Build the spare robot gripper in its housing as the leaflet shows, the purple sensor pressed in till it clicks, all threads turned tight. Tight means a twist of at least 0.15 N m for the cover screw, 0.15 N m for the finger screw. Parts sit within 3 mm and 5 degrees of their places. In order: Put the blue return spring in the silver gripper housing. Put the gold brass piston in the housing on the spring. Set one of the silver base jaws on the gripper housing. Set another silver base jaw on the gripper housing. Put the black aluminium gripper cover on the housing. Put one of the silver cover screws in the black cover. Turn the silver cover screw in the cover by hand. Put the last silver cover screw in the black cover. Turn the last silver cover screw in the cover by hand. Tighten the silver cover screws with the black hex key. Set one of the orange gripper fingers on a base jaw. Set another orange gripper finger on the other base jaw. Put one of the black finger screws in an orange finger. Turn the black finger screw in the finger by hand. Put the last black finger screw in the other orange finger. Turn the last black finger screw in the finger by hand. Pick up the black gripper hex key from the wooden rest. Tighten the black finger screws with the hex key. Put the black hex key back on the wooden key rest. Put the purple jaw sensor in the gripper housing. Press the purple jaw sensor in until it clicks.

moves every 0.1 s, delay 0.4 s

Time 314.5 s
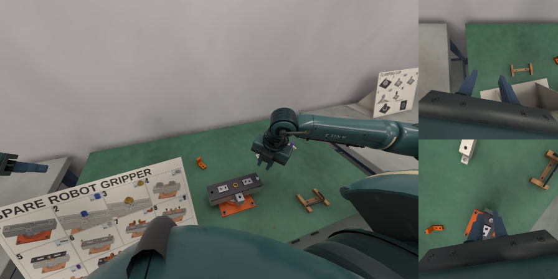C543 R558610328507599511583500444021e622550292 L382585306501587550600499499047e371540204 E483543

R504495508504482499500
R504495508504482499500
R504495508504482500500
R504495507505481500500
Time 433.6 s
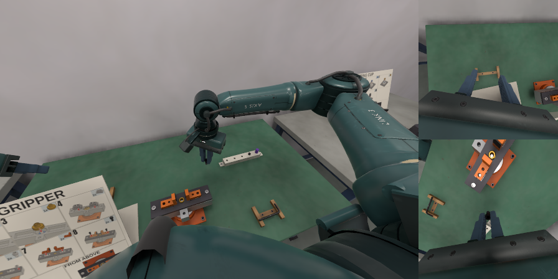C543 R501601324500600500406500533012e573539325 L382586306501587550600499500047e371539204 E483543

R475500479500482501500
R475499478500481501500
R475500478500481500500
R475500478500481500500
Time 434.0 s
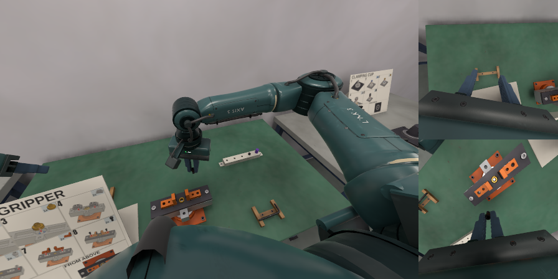C543 R489601315500600500400500505012e560539327 L382586306501587550600499500047e371539204 E483543

R476502479500481500500
R478505481500481500500
R483512486500482500500
R488517490500482501500
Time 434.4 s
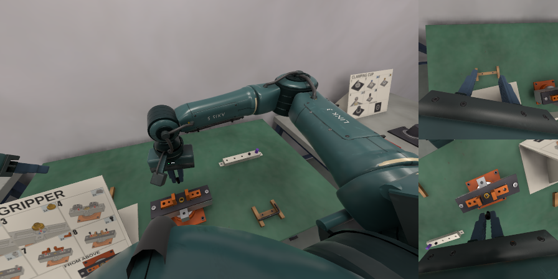C543 R478601306500600500403500477012e548540326 L382586306501587550600499500047e371539204 E483543

R494521495500483501500
R498521497500486500500
R499517499500490500500
R499511500500494500500
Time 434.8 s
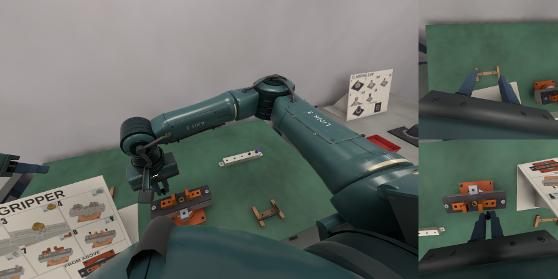C543 R470604299501600500411501454012e539541325 L382586306501587550600499500047e371539204 E483543

R500505501500497500500
hold
hold
hold
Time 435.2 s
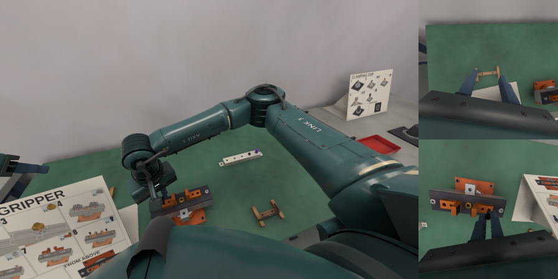C543 R469612298500600500423500436012e537546324 L382586306501587550600499499047e371539204 E483543

R499501500
R499501500501500500500
R499502500
R499503500
R499506500
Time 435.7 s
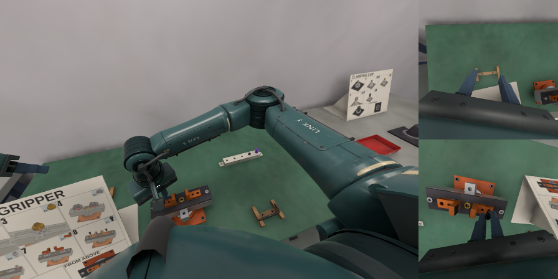C543 R469613298500600500425500434012e537547324 L382586306501587550600499499047e371539204 E483543

R500508500
R500509500
R500509500
R500507500
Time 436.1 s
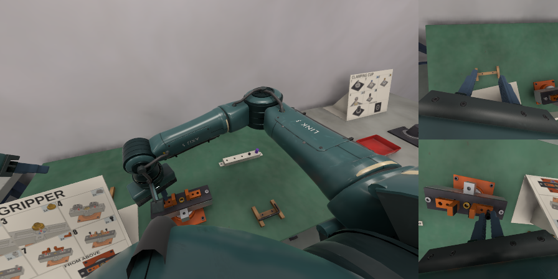C543 R468615298500600501425501434012e536547324 L382586306501587550600499500047e371539204 E483543

R500504500
hold
hold
R501501499
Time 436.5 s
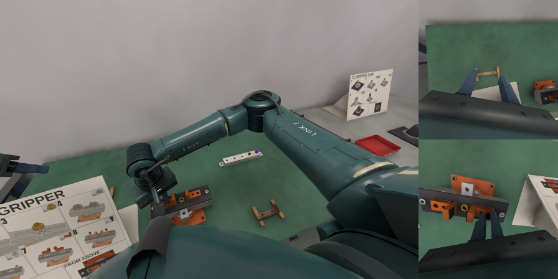C543 R468619298500600501425501434012e536549323 L382586306501587550600499500047e371539204 E483543

R501502499
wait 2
R500503499
R500503499499504500500
R500503499499522500500
R500503499499542500500
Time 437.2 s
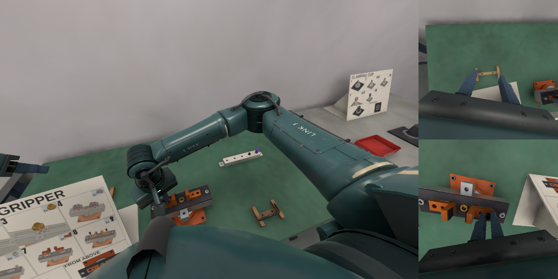C543 R468619298500600501425501434012e536549323 L382586306501587550600499499047e371539204 E483543

R500503499499552500500e501503500
R500503499499554501500
R500503499499554501500
R500503499499554500500
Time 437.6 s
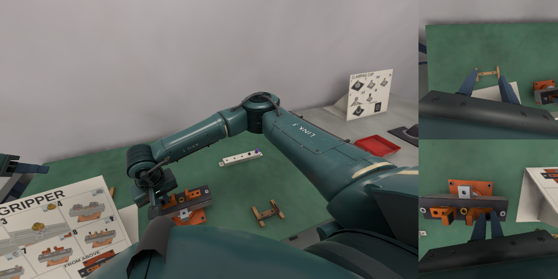C543 R468619298500600501412501452012e536550323 L382586306501587550600499499047e371539204 E483543

R500502499498554500500
R500502499498554501500
R500502499499554501500
R500502499499554500500
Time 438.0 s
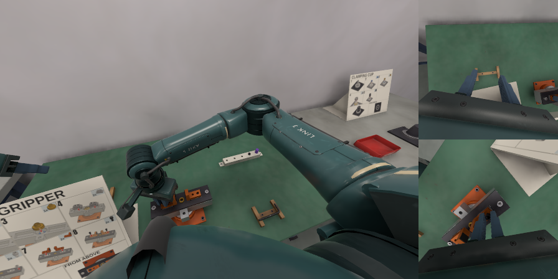C543 R468619298500600501404500529012e536551323 L382586306501587550600499499047e371539204 E483543

R500502499499554500500
R500502499499554500500
R500502499498554500500
R500502499498554500500
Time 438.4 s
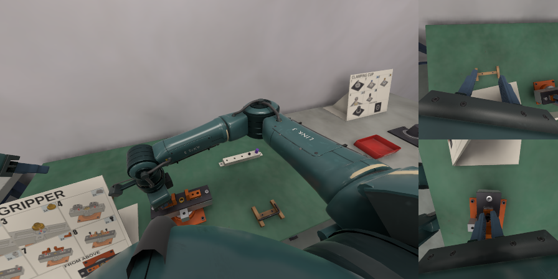C543 R468619298500600501462499593012e537555323 L382586306501587550600499499047e371539204 E483543

R500502499499554500500
R500502499499554500500
R500501499499554500500
R499501499498554501500
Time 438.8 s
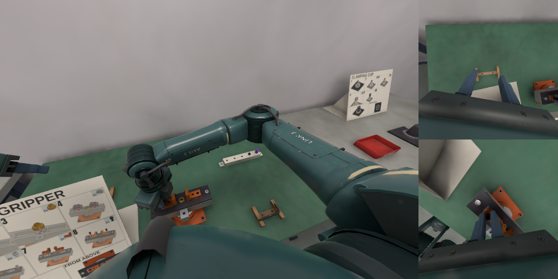C543 R468619298500600500540500592012e538559322 L382586306501587550600499499047e371539204 E483543

R499501499498554501500
R500501500499554500500
R500501500499554500500e501508498
R500501500499554500500
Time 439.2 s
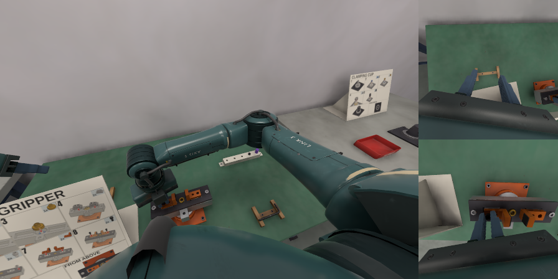C543 R468620298500600500593500536012e538563321 L382586306501587550600499499047e371539204 E483543

R500501500499554500500
R500501500499550500500
R500501500499531500500
R500501500499511500500
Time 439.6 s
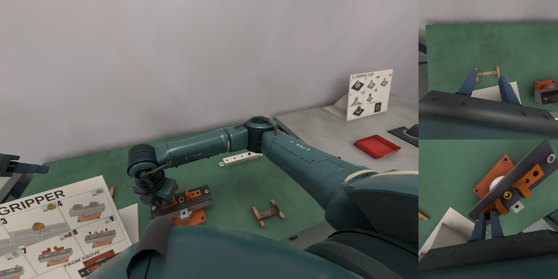C543 R468619298500600501591500457012e539566320 L382586306501587550600499500047e371539204 E483543

hold
hold
R500501500500477500510
R500501500501454500507
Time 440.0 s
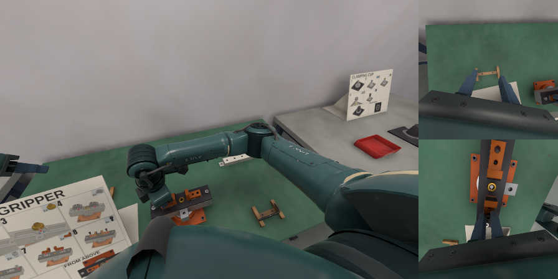C543 R468620298500600501561500421012e539570319 L382585306501587550600499499047e371539204 E483543

R500500500501445500500
R500499500501445500500
R500500500501445500500
R500500500501445500500
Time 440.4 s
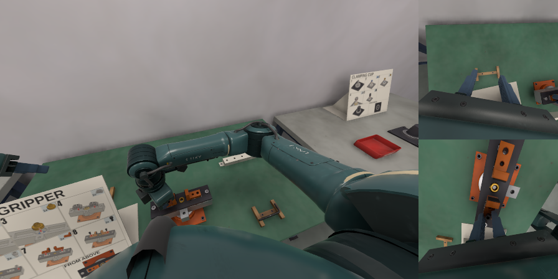C543 R468620298500600500577500436020e539569319 L382585306501587550600499499047e371539204 E483543

R500500500501445500500
R500500499500445500500
R500500500501445500500
R500500500501445500500
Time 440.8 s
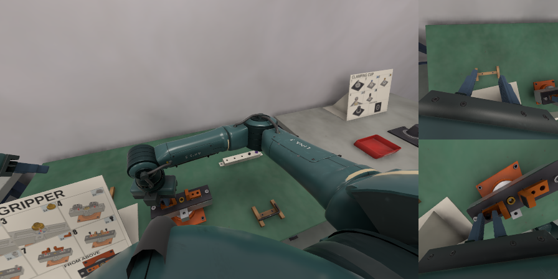C543 R468620298500600500599500513019e538564321 L382585306501587550600499499047e371539204 E483543

R500500500501444500500
R500500500501444500500
R500500500501445500500
R500500500500445500500
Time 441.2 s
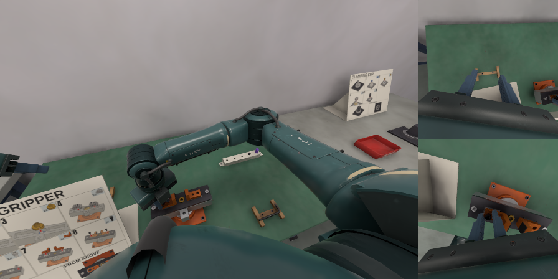C543 R468620298500600500550500587019e538559322 L382585306501587550600499499047e371539204 E483543

R500500500500445500500
R500500500501445500500
R500500499501445500500
R500500500501444500500
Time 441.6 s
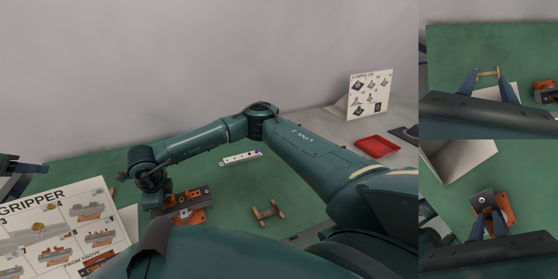C543 R468620298500600501480500598019e537556323 L382586306501587550600499499047e371539204 E483543

R500500500501444500500
R500500500501445500500
R500500500501445500500
R500500500501445500500
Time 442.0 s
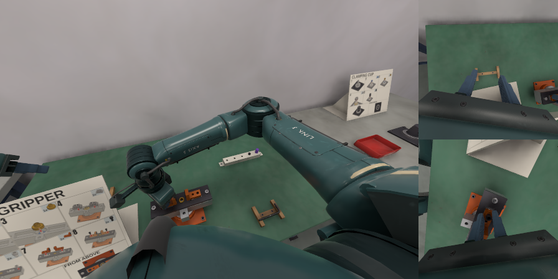C543 R468620298500600501409500542019e536552323 L382586306501587550600499500047e371539204 E483543

R500500500501445500500
R500500500501445499500
R500500501501445499500
R500500501500445500500
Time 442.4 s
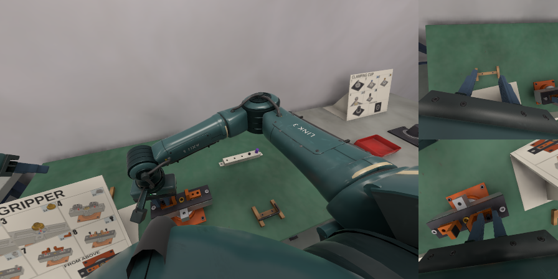C543 R468620298500600501404500472019e536550323 L382586306501587550600499500047e371539204 E483543

R500500500500445500500
R500500500501452500481
R500500500501490500500
R500500500500532500500
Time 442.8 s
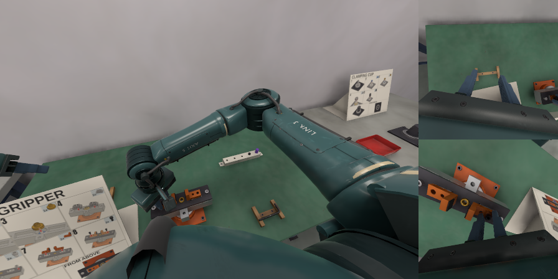C543 R468620298500600500464500407019e535547323 L382586306501587550600499500047e371539204 E483543

R500500499499552500500
R500500499499556500500
R500500499499556500500
R500500499499556500500
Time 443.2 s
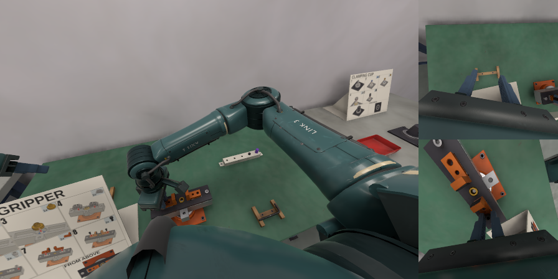C543 R468620298500600501490501401012e535547323 L382586306501587550600499499047e371539204 E483543

R500500500499556500500
R500500500499556501500
R500500500499556501500
R500500500499556501500
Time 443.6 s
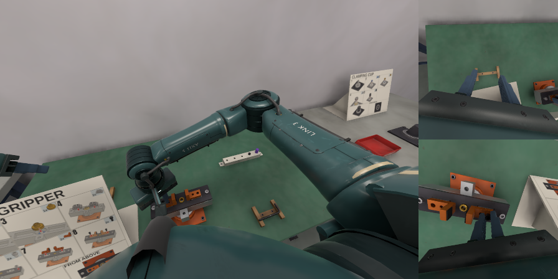C543 R468620298500600501414501449012e535549323 L382586306501587550600499499047e371539204 E483543

R500500500499556500500
R500500499499556500500
R500500499499556500500
R500499500499556500500
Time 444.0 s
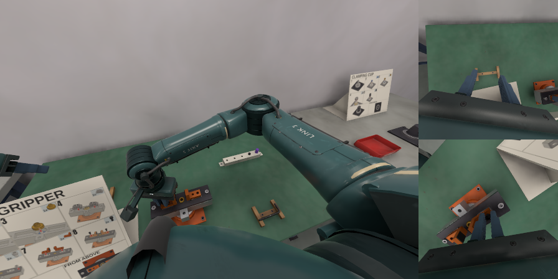C543 R468620298500600501402500519012e536551323 L382586306501587550600499499047e371539204 E483543

R500499500499556500500
R500499499499556500500
R500499499499556500500
R500499499499556500500
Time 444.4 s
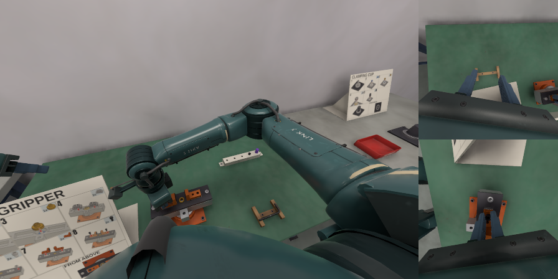C543 R468620298501600500457500590012e537555323 L382586306501587550600499499047e371539204 E483543

R500499499499556500500
R500499499499556500500
R500499499499556500500e502505499
R500499499499556501500
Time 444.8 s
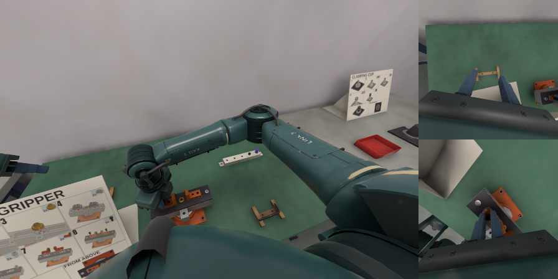C543 R468620298501600500538500592012e537559322 L382586306501587550600499499047e371539204 E483543

R500499499499556501500
R500499499499556500500
R500499499498556500500
R499498499499556500500
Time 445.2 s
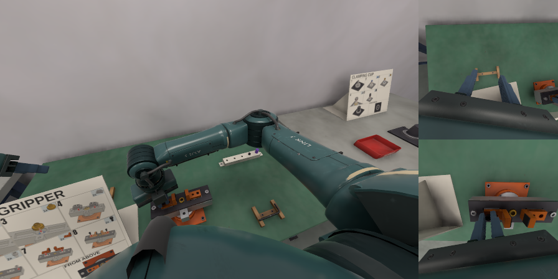C543 R468620298500600500594500533012e538562321 L382586306501587550600499499047e371539204 E483543

R499498500499556500500
R500498500499552500500
R500498500499533500500
R500498500500512500500
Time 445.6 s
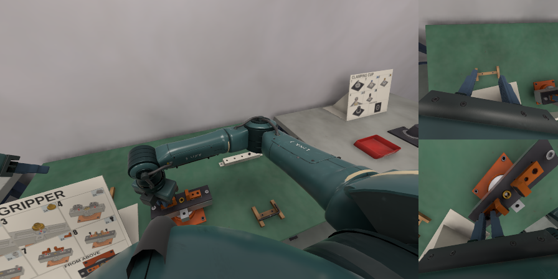C543 R468620298500600501588500453012e539567320 L382586306501587550600499499047e371539204 E483543

hold
hold
R500498500500477500510
R500498500501453500507
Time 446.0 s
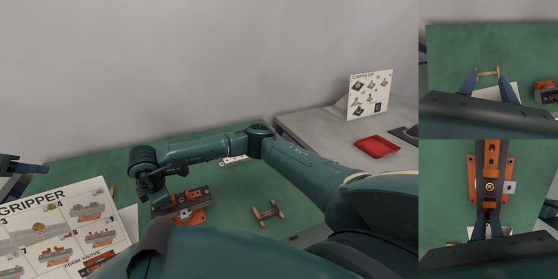C543 R468620298500600500554500416012e539570319 L382586306501587550600499499047e371539204 E483543

R501499500501444500500
R501501499501444500500
R500501500501444500500
R500500500501444500500
